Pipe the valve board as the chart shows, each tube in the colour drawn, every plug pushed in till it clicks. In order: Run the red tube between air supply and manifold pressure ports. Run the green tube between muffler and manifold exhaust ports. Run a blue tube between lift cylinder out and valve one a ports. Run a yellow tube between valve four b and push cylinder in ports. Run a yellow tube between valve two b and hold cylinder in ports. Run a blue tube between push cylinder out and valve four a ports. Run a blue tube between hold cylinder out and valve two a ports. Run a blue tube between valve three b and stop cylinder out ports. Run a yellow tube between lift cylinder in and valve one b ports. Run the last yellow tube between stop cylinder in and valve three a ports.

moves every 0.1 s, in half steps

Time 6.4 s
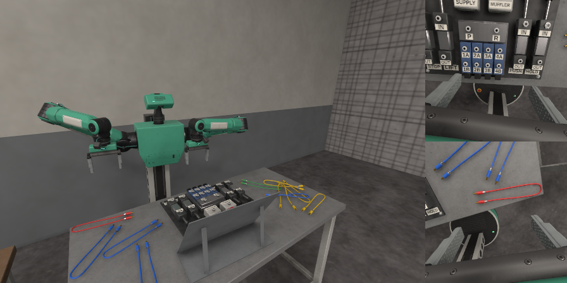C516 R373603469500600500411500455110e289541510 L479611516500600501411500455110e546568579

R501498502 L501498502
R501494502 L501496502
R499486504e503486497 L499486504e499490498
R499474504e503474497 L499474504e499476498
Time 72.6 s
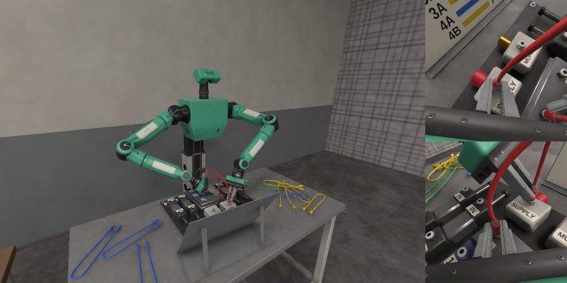C516 R510658510588548496496500400012e377592516 L526659491468578447415501553013e597565578

hold
hold
hold
R499498503 L505492509
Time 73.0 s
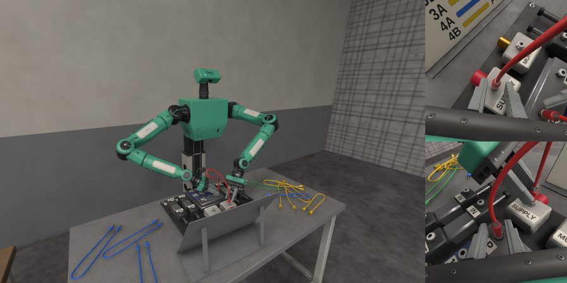C516 R510657510588548496496500400027e378592515 L526658492468578447415501553028e597565578

R497496503 L512474519
R493494504 L517448528
R491494505 L518424532
R491494505 L513408527
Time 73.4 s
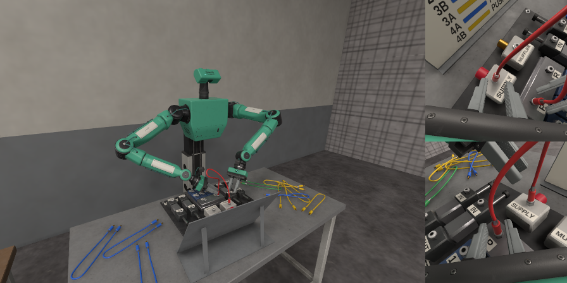C516 R508656510588548496496500400027e376591516 L529646497468578446415501553028e603557582

R489492504 L505398515e510412512
R486492502 L501392504e498406507
R486490502 L499390503e495408510
R487490504 L499388503502498499500
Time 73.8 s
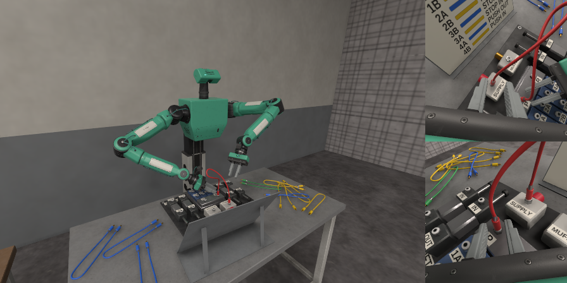C516 R505655510588548496496500400027e374588516 L529622497468578446415501552028e604538586

R485488505 L501388504
R485488505 L504390507504498501500
R485486505 L507392515509494501500
R487482504 L512412524516486503500
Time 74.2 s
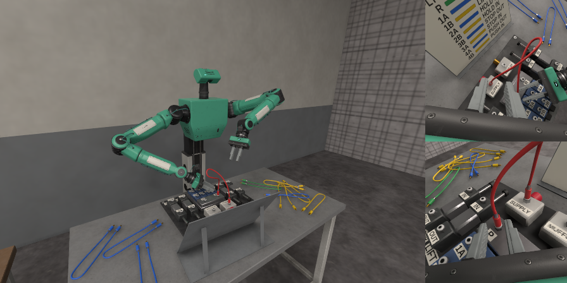C516 R502652511588548496496500400027e371585517 L530599499470580449413498549028e605523591

R486478502 L517448534523482505500
R490476503 L521480540528478508500
R495474504 L521498542530476509500
R499472504 L522506543530476509500
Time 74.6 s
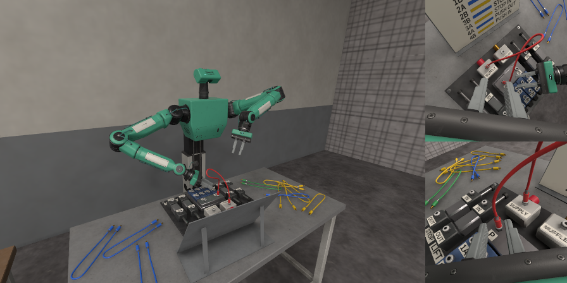C516 R500647511588548496496500400027e369580517 L535595507472588462406484531028e607519596

R499472504 L522510543528478508500e507498510
R499474504 L520514544528478508500
R501478504499500498500 L520516544530476508500
R504482505503502495500 L520518544530476508500
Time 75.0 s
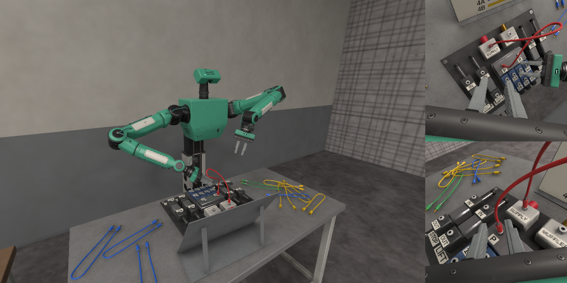C516 R500642511588547496496500400027e368577517 L539598516472593476404473510028e609518598

R502488506505502494500 L520520544530476508500
R502492506506502494500 L520522544530476509500
R502492506506502494500 L520524544528476510500
R504492505506502494500 L520526544528478508500
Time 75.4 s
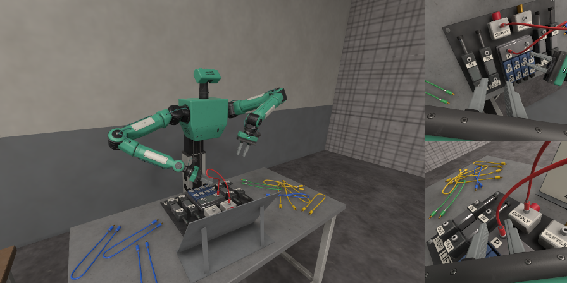C516 R500640511590543497494505400027e367578518 L543604525468594491407467486028e612521601

R502492508506502494500 L518528545528478508500e509516503
R502492508506502494500 L519532547528476510500
R502494508506502494500 L521538548530476509500
R504494507506502494500 L521542548530478509500
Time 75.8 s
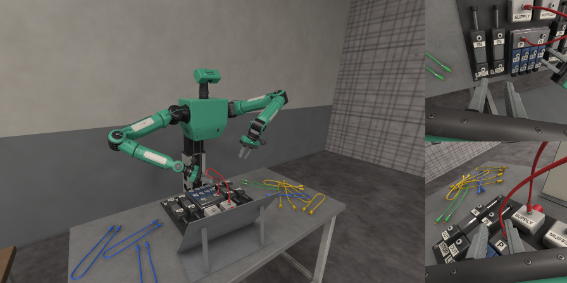C516 R501639512592539498493510401027e366579520 L547611534462592506413466463028e616526603

R504492505506504494500 L522546550528478508500
R502492506506504494500 L522550552528476508500e519534513
R502492508505502494500 L522550550528476510500e516534510
R502492506505502494500 L522550550528476510500e519540513
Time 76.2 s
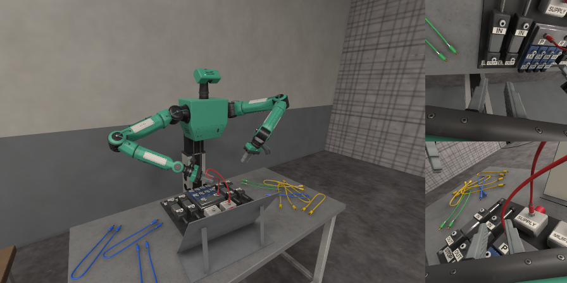C516 R501638513594535497492515401027e365582522 L552622545453587517424471442028e620533606

R501492504505502494500 L522550550528476510500e519544515
R502494506505502494500 L522552550528478510500
R502494506505500496500 L522552550528478508500
R502494506503500497500 L522550550530476508500
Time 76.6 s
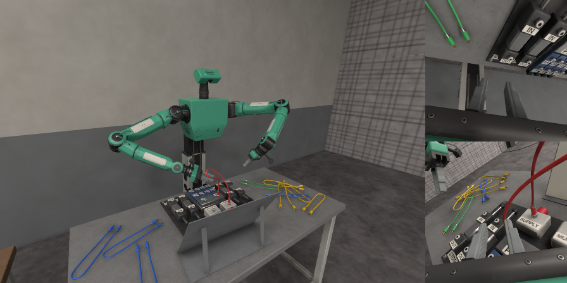C516 R502637513595532498491519402027e365583523 L556634555444579526438481424028e625542610

R501494504503502497500 L522550550530476509500
R502496506503502497500 L521550548528476510500
R502496506503502497500 L521550548526478511500e517558528
L518556545526480509500e512568526
